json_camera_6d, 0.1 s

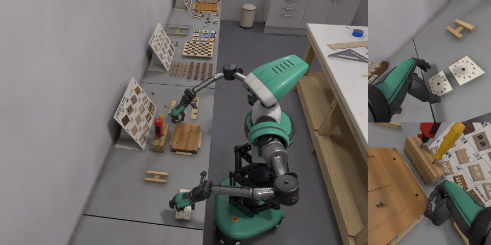R -40 2 1832, 6 77 63, -92 29 -27, 0, tips 17 35 106, 19 55 108, 7 43 69, -10 41 61, -21 40 55. L -5 416 1333, -1 73 68, 99 9 -9, 84, tips 15 3 125, 24 -96 125, 6 -96 125, -10 -40 66, -21 -39 60. Base. Camera 2155, 1 -73 -68
{"right": {"position": [-0.040, 0.002, 1.832], "rotation": [0.385, 0.566, -0.729, -0.921, 0.285, -0.265], "gripper": 0.000, "thumb": [0.017, 0.035, 0.106], "index": [0.019, 0.055, 0.108], "middle": [0.007, 0.043, 0.069], "ring": [-0.010, 0.041, 0.061], "little": [-0.021, 0.040, 0.055]}, "left": {"position": [-0.005, 0.416, 1.333], "rotation": [0.131, -0.672, 0.729, 0.991, 0.093, -0.093], "gripper": 0.084, "thumb": [0.015, 0.003, 0.125], "index": [0.024, -0.096, 0.125], "middle": [0.006, -0.096, 0.125], "ring": [-0.010, -0.040, 0.066], "little": [-0.021, -0.039, 0.060]}, "base": [0.000, 0.000, 0.000]}

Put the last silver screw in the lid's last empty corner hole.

{"right": {"position": [-0.040, 0.005, 1.834], "rotation": [0.385, 0.567, -0.729, -0.921, 0.284, -0.266], "gripper": 0.000, "thumb": [0.017, 0.035, 0.106], "index": [0.019, 0.055, 0.108], "middle": [0.007, 0.043, 0.069], "ring": [-0.010, 0.041, 0.062], "little": [-0.021, 0.040, 0.055]}, "left": {"position": [-0.005, 0.416, 1.334], "rotation": [0.131, -0.672, 0.729, 0.991, 0.093, -0.093], "gripper": 0.083, "thumb": [0.015, 0.002, 0.125], "index": [0.024, -0.096, 0.125], "middle": [0.006, -0.095, 0.125], "ring": [-0.010, -0.040, 0.065], "little": [-0.021, -0.039, 0.060]}, "base": [0.000, 0.000, 0.000]}
